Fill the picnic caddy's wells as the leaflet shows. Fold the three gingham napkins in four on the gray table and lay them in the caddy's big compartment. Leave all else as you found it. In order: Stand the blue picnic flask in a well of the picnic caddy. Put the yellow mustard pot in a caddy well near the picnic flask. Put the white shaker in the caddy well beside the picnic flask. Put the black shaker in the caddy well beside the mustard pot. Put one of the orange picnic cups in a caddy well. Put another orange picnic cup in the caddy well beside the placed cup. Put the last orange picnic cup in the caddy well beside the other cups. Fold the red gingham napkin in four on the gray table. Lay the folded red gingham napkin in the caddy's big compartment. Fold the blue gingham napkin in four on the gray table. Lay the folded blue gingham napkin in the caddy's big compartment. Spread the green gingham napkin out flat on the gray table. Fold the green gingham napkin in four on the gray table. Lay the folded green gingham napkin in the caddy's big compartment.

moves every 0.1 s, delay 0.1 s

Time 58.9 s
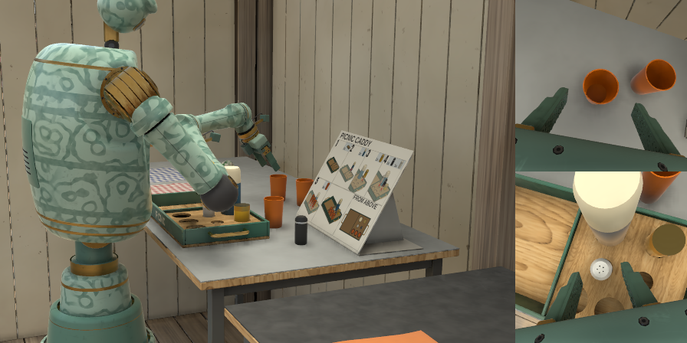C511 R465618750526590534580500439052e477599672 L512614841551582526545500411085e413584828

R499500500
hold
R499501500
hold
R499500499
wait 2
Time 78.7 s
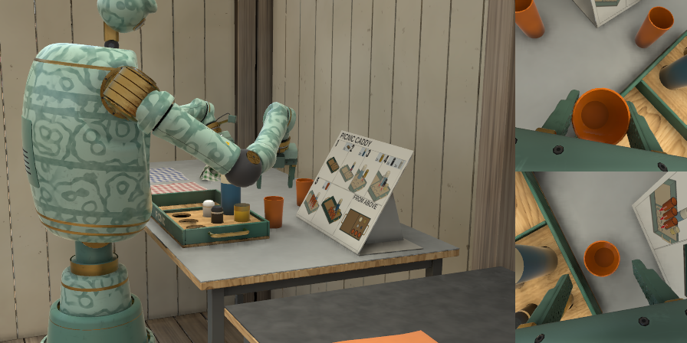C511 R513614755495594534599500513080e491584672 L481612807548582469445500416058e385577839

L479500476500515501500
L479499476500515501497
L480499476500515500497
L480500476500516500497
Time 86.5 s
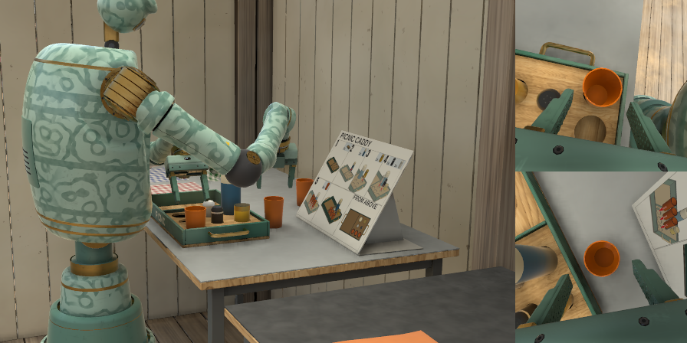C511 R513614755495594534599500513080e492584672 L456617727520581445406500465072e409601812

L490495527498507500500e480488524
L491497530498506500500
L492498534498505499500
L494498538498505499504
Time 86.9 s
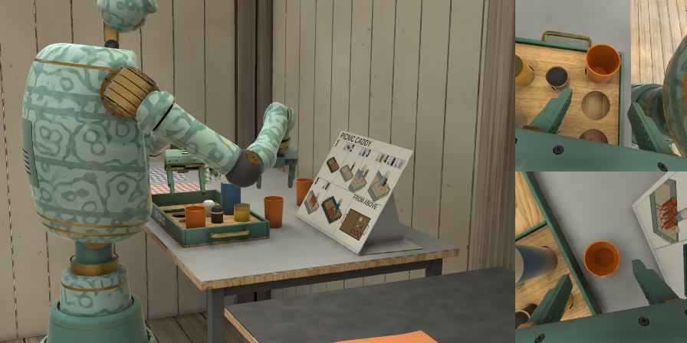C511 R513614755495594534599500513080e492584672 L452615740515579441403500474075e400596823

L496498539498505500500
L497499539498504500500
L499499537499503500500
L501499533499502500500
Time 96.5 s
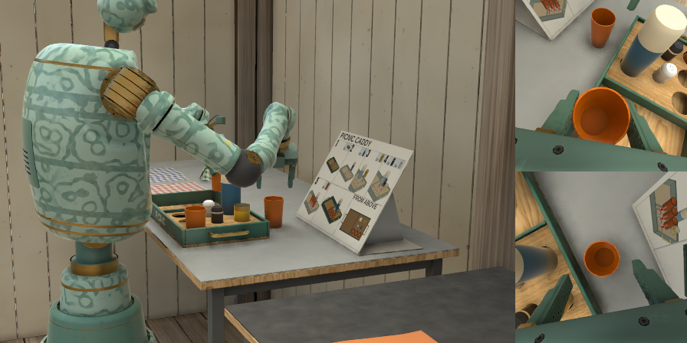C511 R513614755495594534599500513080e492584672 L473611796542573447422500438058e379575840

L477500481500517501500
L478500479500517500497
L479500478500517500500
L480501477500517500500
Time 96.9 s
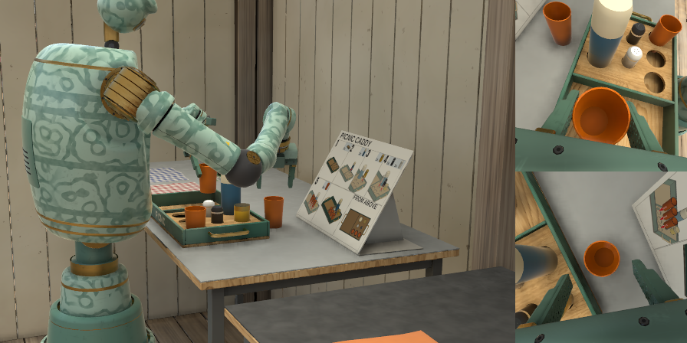C511 R513614755495594534599500513080e492584672 L462612787526574437407500462058e379574841

L482501476500515500500
L483500474500513500500
L484500474499511500500
L485501474499508500500e505511494
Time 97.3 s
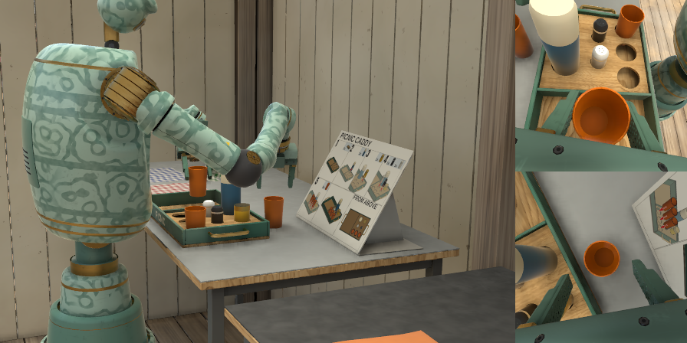C511 R513614755495594534599500513080e492584672 L456612778513574434402500481058e381576840

L487501473500505501500
L489501470
L491501466500499500500
L492501462500497500500
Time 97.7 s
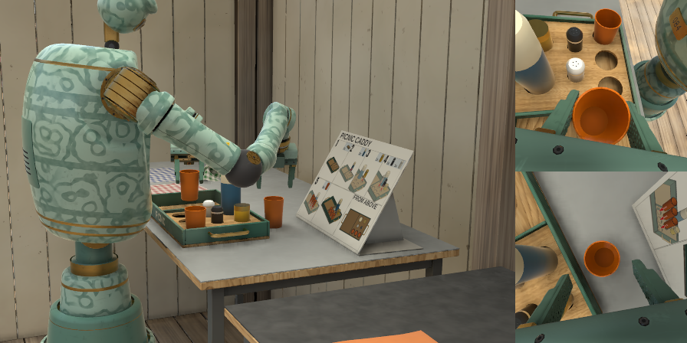C511 R513614755495594534599500513080e492584672 L450613766507574433401499489058e383581837

L495501460500496500500
L499501462500495500500
L502501465500495500500
L505503469500494500500e512522478
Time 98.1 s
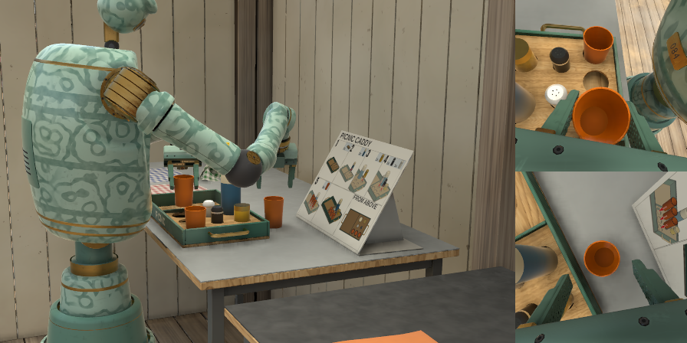C511 R513614755495594534599500513080e492584672 L449614750511574433401499483058e388588832

L508504473499493499500e509522477
L509506476500491499500
L508506478500491500500
L507505482500493500500
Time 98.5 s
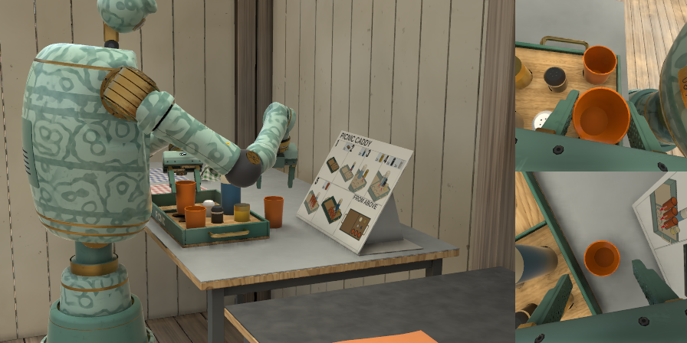C511 R513614755495594534599500513080e492584672 L452616738518574435404500473058e393597823

L504504488500495500500
L502502494
L500500499
hold
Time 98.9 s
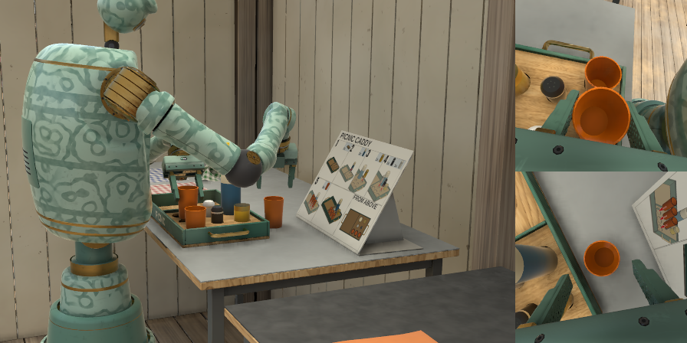C511 R513614755495594534599500513080e492584672 L454617732523574436406500466058e395601817

hold
L500502500
L500505500
L500506500
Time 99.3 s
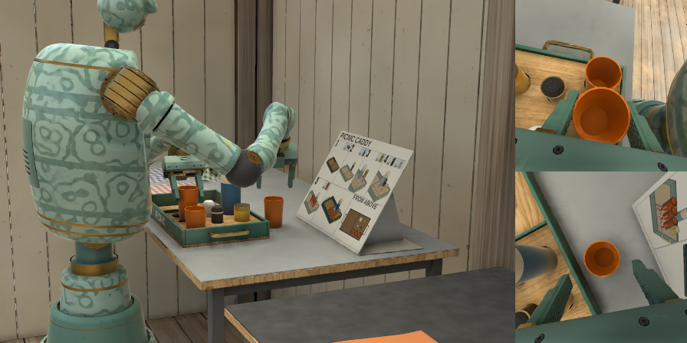C511 R513614755495594534599500513080e492584672 L454618732523574436406500466058e395601817

L500507500
L500507500
L500507500
L499506500
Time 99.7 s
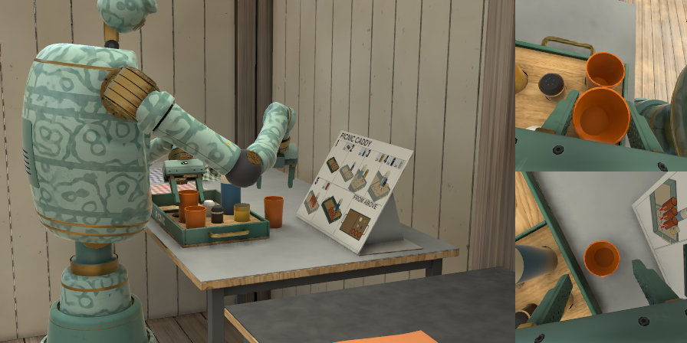C511 R513614755495594534599500513080e492584672 L455621732523573436406500466058e393602817

L499504500
hold
L500500500
hold
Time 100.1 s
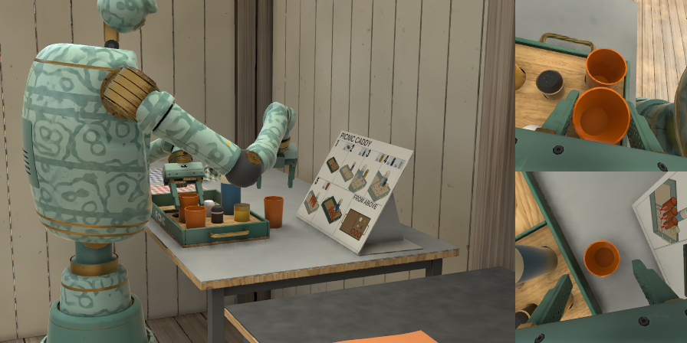C511 R513614755495594534599500513080e492584672 L454623732523574436406500466058e392602816

hold
L500502500
L500505500
L499509500
L499511500
L499509500
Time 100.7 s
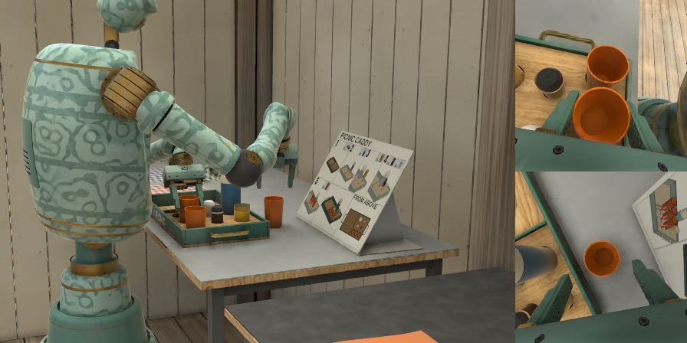C511 R513614755495594534599500513080e492584672 L455625732523574436406500466058e391603816

L500507500
hold
hold
hold
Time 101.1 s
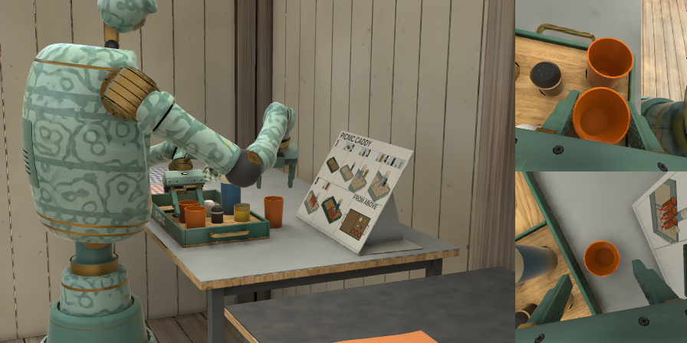C511 R513614755495594534599500513080e492584672 L455628732523573436406500466058e390603815

L500500500500500500510
L500500500500500500509
hold
L499500499
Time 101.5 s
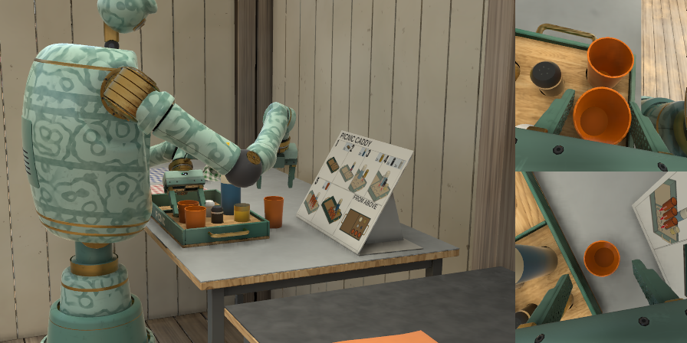C511 R513614755495594534599500513080e492584672 L455628732523573436406500466067e390603815

hold
hold
L500498501
L499495502
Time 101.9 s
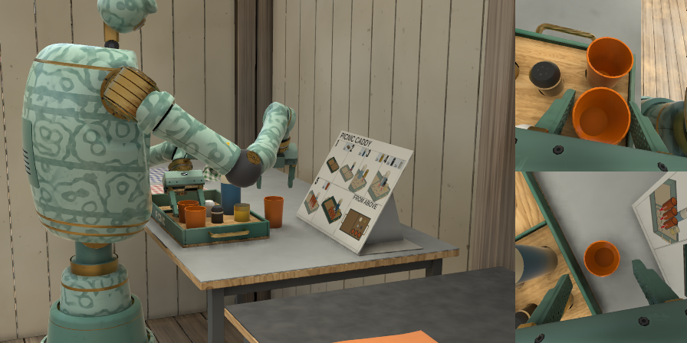C511 R513614755495594534599500513080e492584672 L454628732523573436406500466067e390604815

L499491503
L498488505
L498486507500501500500e501495506
L497486508e501494507
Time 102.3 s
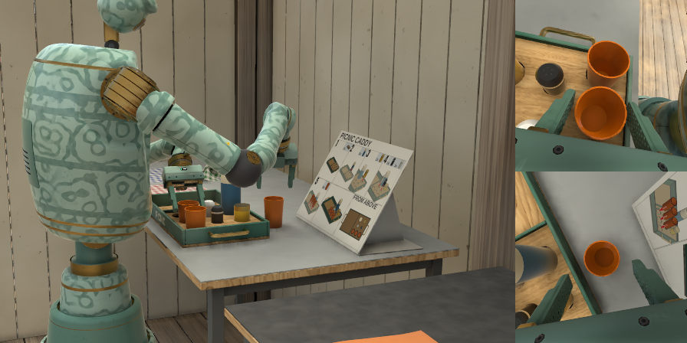C511 R513614755495594534599500513080e492584672 L454624734523573436406500466067e390602817

L496488509500502500500
L496491513501504500500
L496492518501506500497
L495493523502508501500
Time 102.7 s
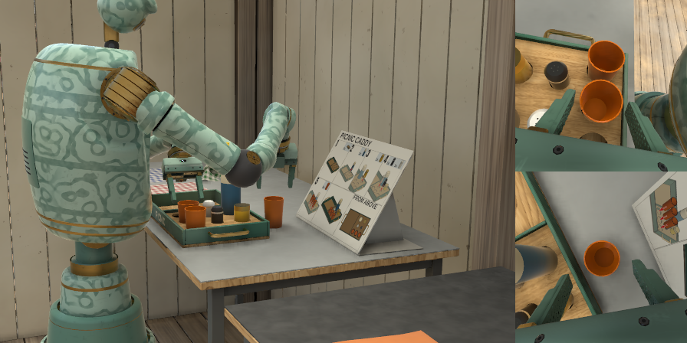C511 R513614755495594534599500513080e492584672 L452619739520574436405500470067e390598822

L495493527503508501500
L495494529503506501500
L496494531503504501496
L498494532504501501500
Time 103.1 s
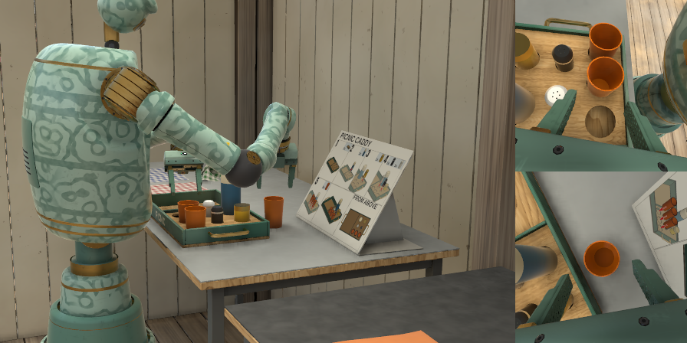C511 R513614755495594534599500513080e492584672 L450617751513577437402500480060e389590830

L499496525504500501500
L500498512
hold
hold
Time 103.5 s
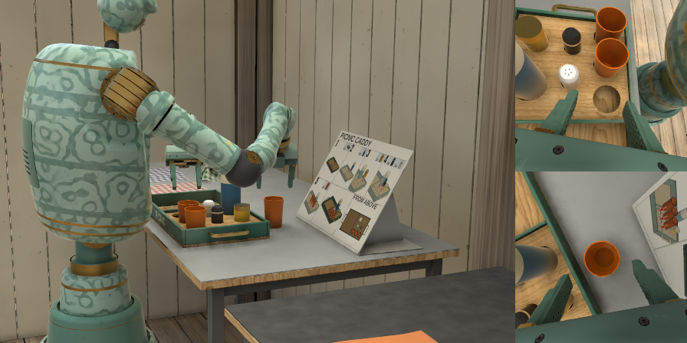C511 R513614755495594534599500513080e492584672 L450615759512579440402500480060e386583836

hold
L500497516503499500500
R500500500 L502495532506498501496e493483510
R500503501 L502495539508498502500e493481511
R499508503 L503496539509498502500
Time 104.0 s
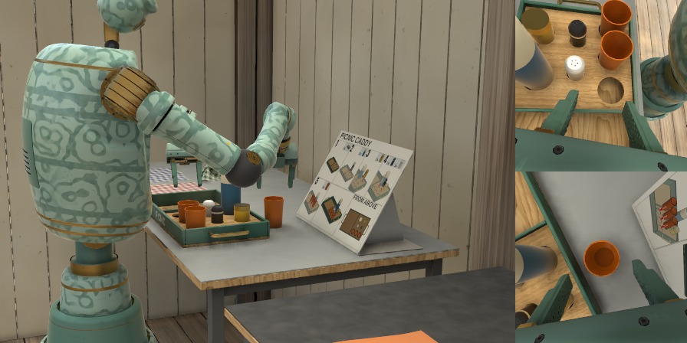C511 R513614755495594534599500513080e492584672 L450614766512582444402500479056e385579838

R499513505 L502496537509498502500
R499518507 L501496537509498502497
R499522509 L500496536509497502500
R499524509 L499496536510497502500
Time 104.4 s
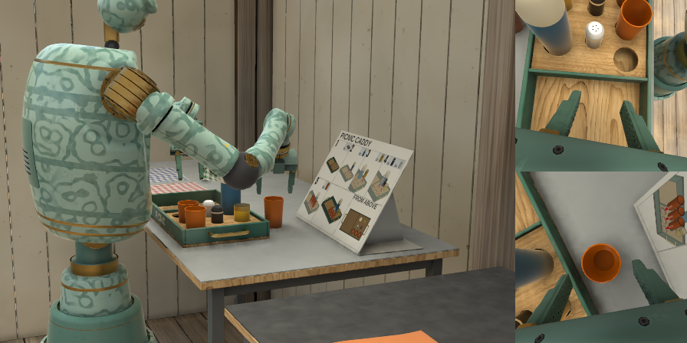C511 R513620757495594534599500513080e490586674 L451613782511589455403500476053e382571842

R499522508 L498497537511496503500
R499520508500500499497 L497498538511496503497
R499515506 L497498535510496503500
R499510504501500500497 L497497530509496503500
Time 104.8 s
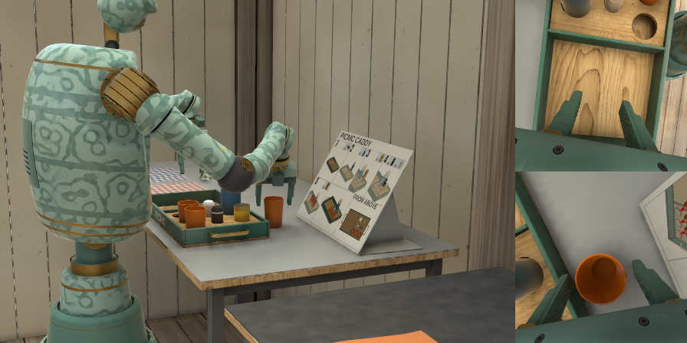C511 R513629761495594534599500513080e486589677 L450611798509595470404500470050e379564845

R500505501 L498498523507496503500
R500501500 L499499515505498502500
R500499500500500500497 L499500507503499501500
L499499502
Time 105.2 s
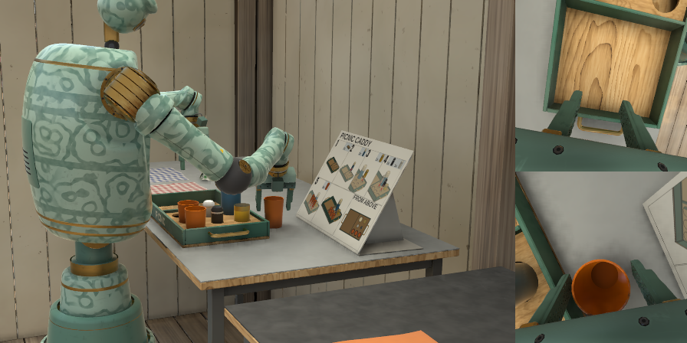C511 R512632762495594535599500513077e485590678 L449611809507598480406499466050e378560846

R499499500500500500497
hold
R500500499500500500497
hold
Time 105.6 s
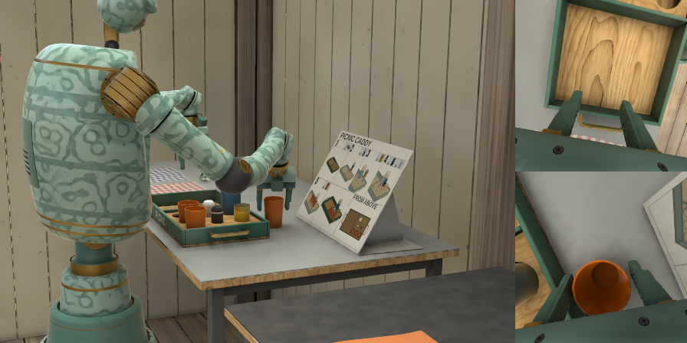C511 R512632762495594534599500513071e485590678 L449611809507598481406500465050e378560846

R500500499500500500497
hold
R500499500500500500497
hold
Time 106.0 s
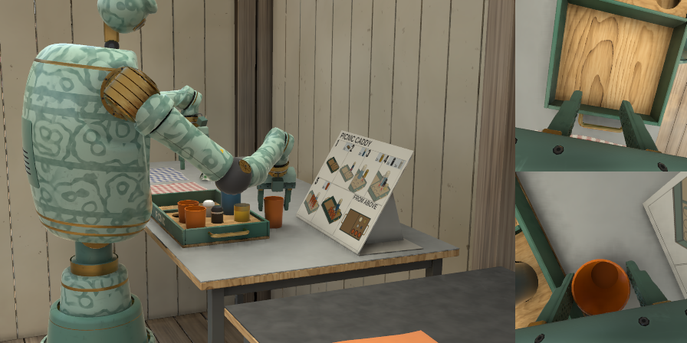C511 R512632762495594534599500513065e485590678 L449611809507598481406500465050e378560846

R499499500500500500497
hold
R500500500500500500497
hold
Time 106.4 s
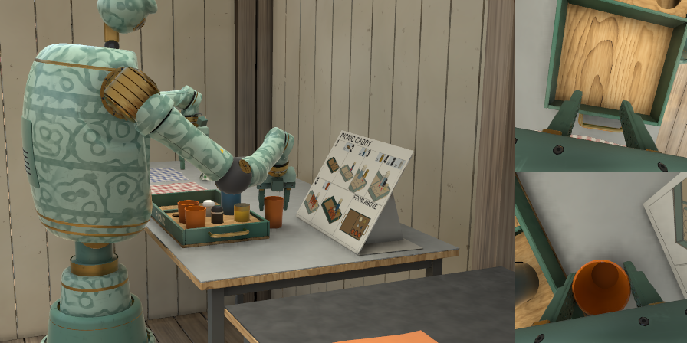C511 R512632762495594534599500513059e485590678 L449611809507598481406500465050e378560846

R500499500500500499497
R500492499
R499482498500500500497e502497500
R500473496500500500497
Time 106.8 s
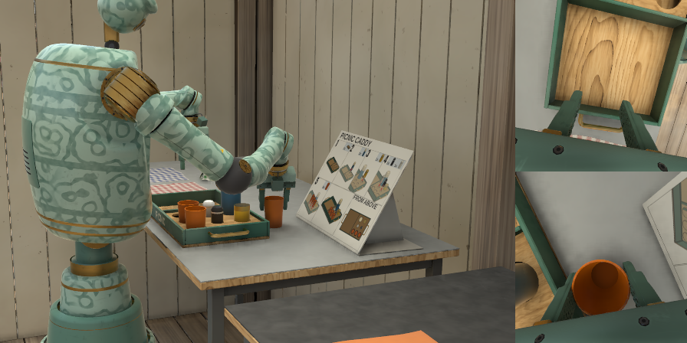C511 R512630762496594534599500513057e486589678 L449611809507598481406500465050e378560846

R499468495500500500497
R499468491500500500497
R497470487500499501497
R494474481500498501497
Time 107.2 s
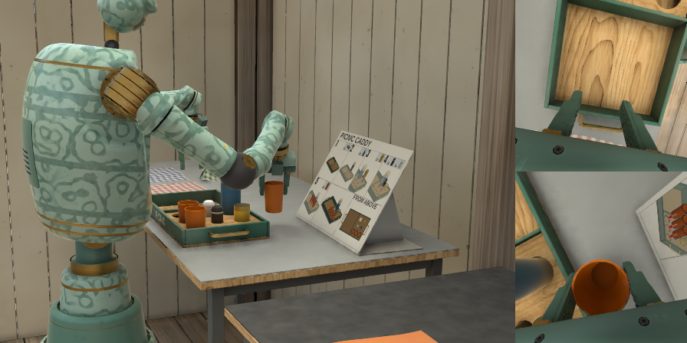C511 R512619760496594535599499513057e489586676 L449611809507598481406500465050e378560846

R491476477500497500497
R488480475499497500497
R485484476499497501497
R480488478500497501497
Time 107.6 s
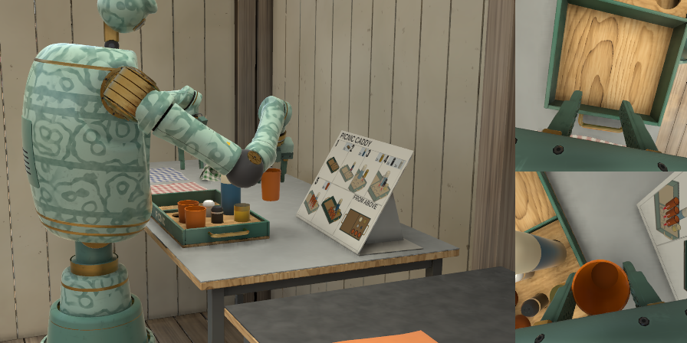C511 R509608751495594534599499516057e493584668 L449611809507598481406500465050e378560846

R475491479500496500497
R469493479500496500497e499502479
R465495479499496501497e498502480
R463497480499495501497e498501481
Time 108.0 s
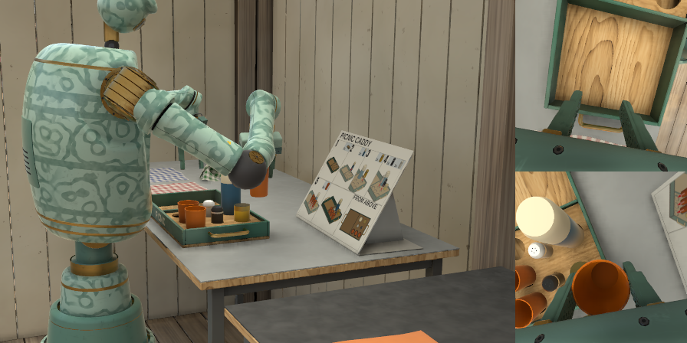C511 R499604742494594534598499521057e494583658 L449611809507598481406500465050e378560846

R464498482500495501497e499500484
R466499487500496501497e499501489
R467500493500496501497e499502497
R467500500500496501497e499502505
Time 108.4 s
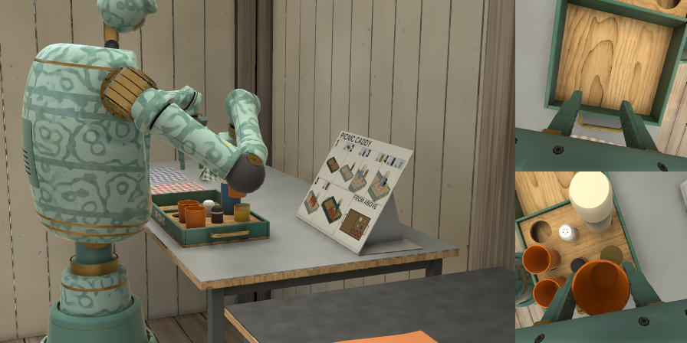C511 R485603734491594534596499527057e493584651 L449611809507598481406500465050e378560846

R467500504499496501497e499502511
R468499509499497500497
R468500512500497500497
R469500514500497501497
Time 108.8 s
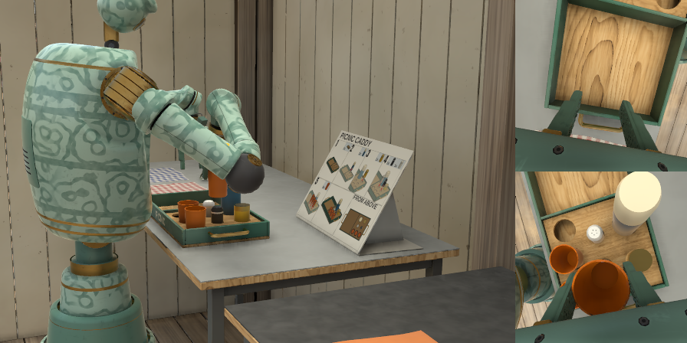C511 R471603735489594532595500532057e493584656 L449610809507598481406500465050e378560846

R472499515500497501497
R473500517500498500497
R473501520500498500497e493504531
R473502523500498500497
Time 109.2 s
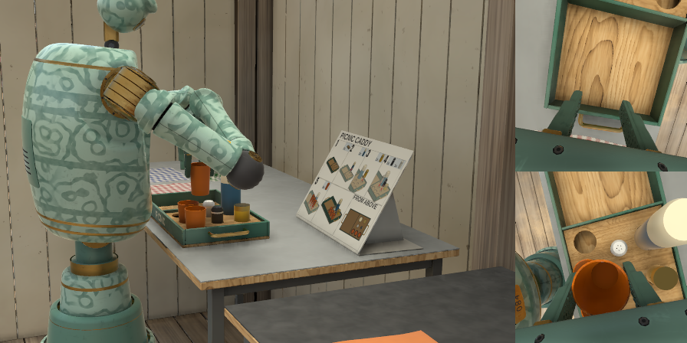C511 R458603742488594532594500535057e493584666 L449611809507598481406500465050e378560846

R473503524501498500500
R478505521501498500497
R484506516500499500497
R491510509e488512508
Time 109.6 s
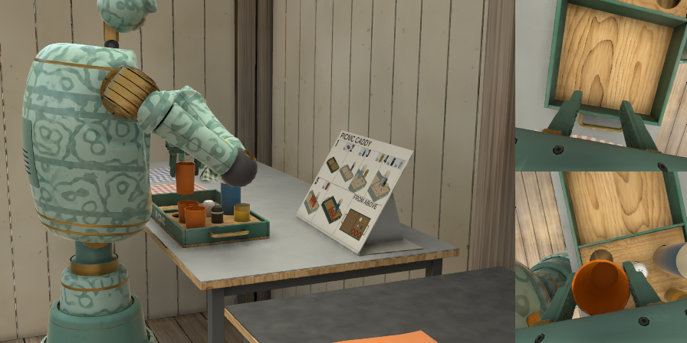C511 R448605752487594532592500538057e488586679 L449611809507598481406500465050e378560846

R496515504e487517498
R498521501
R499524500
R499522500
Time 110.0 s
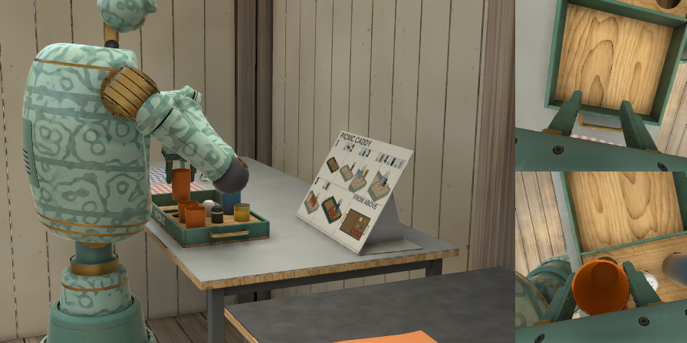C511 R445611754487594531592500538057e483591680 L449611809507598481406500465050e378560846

R500517500
R500510500
hold
R500500500500500500497
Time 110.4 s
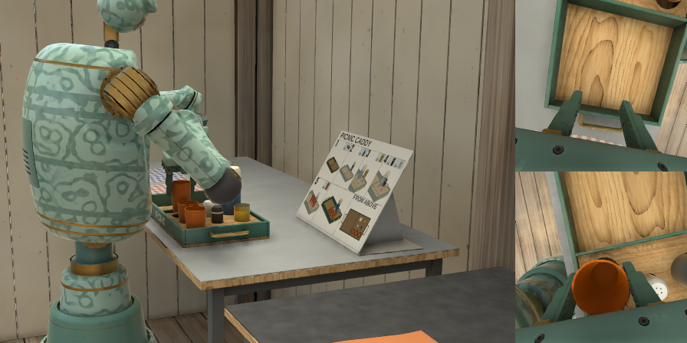C511 R445619755487594531592500538057e479596677 L449611809507598481406500465050e378560846

R500499500501500500497
R499499500501500500497
R499499499500500500497
R500500499500500500497
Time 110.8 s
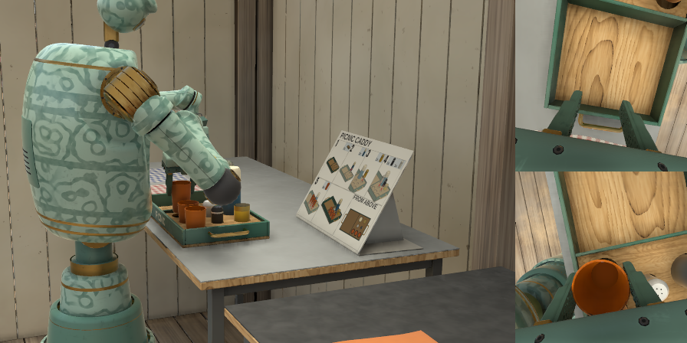C511 R445619755487594532592500538057e479597677 L449611809507598481406500465050e378560846

R500500500500500500497
R500499500500500500497
R500499500500500500497
R500500500500500500497
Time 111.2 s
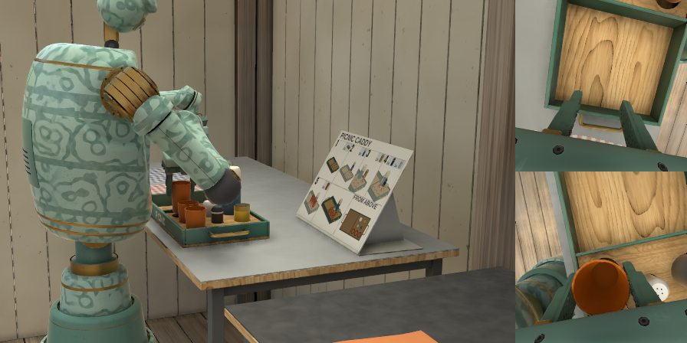C511 R445619755487594532592500538057e479597677 L449611809507598481406500465050e378560846

R500500499500500500497
R499499499500500500497e497502500
R499501500500500500497
R500504500500500500497
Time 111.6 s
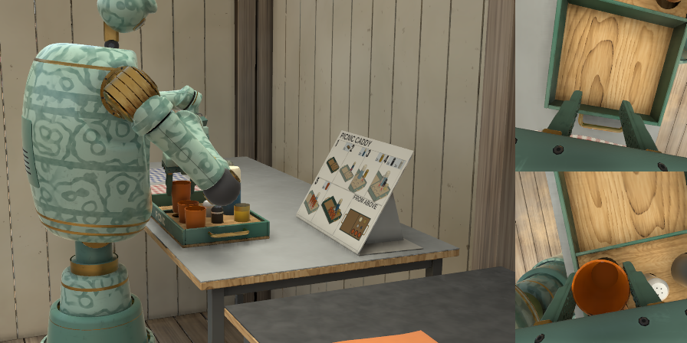C511 R445619754487594532592500538057e479597677 L449611809507598481406500465050e378560846

R500506500500500500497
R500507500500500500497
R500508500500500500497
R500508500500500500497
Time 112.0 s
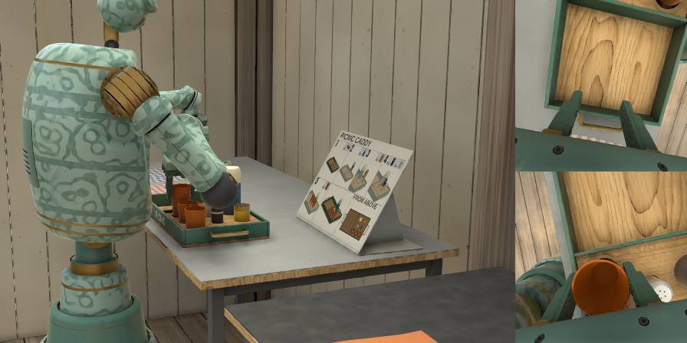C511 R445622755487594532592500538057e477598676 L449611809507598481406500465050e378560846

R500506499500500500497
R499504499500500500497
R499502500500500500497
R500500500500500500497
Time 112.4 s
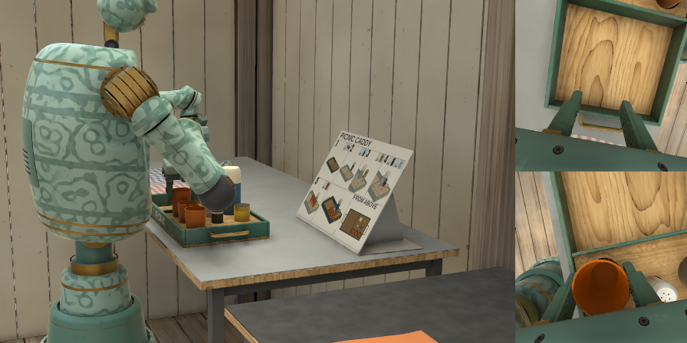C511 R445624754487594532592500538057e476600675 L449611809507598481406500465050e378560846

R500499500500500500497
R500500500500500500497
R499500500500500500497
R499502500500500500497
R500505500500500500497
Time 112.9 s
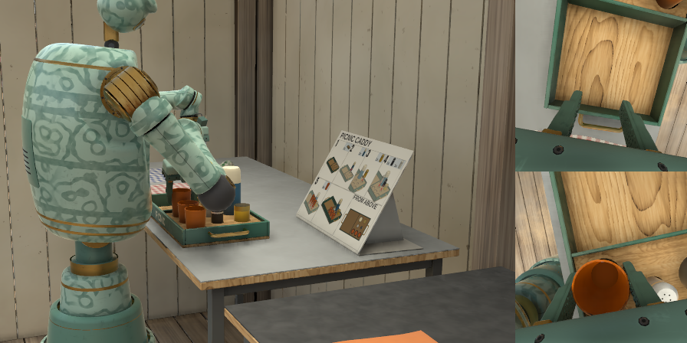C511 R445625755487594532592500538057e476600675 L449611809507598481406500465050e378560846

R500509499500500500497
R500511499500500500497
R500510500500500500497
R500508500501500500497
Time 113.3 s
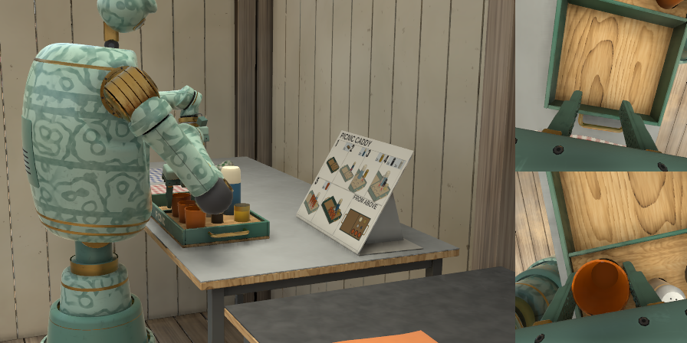C511 R445629755486594531592501538057e474601673 L449611809507598481406500465050e378560846

R500504500501500500497
R500501499500500500497
hold
hold
R500501500500500500510
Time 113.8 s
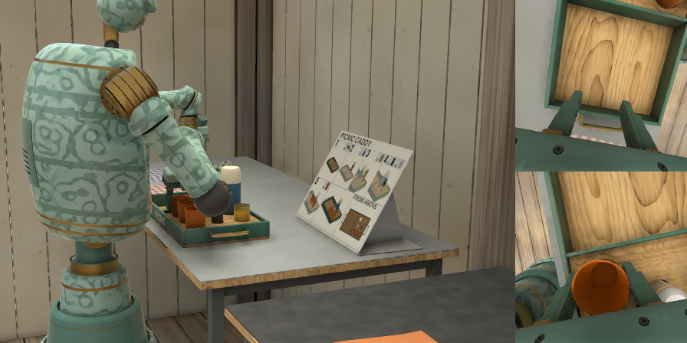C511 R445630755486594532592500539057e473602672 L449611809507598481406500465050e378560846

hold
hold
hold
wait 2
R500498499
